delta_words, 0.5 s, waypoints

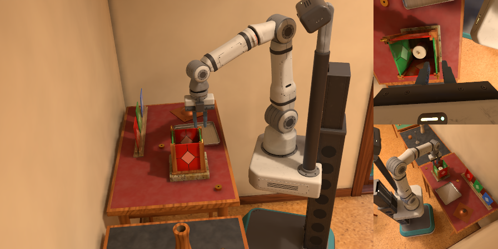R 2 781 1322, -1 100 1, 100 1 4, 26. Base. Camera 997, -3 51 86, 100 6 0

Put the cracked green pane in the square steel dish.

R down 61 away 1 tipaway 0
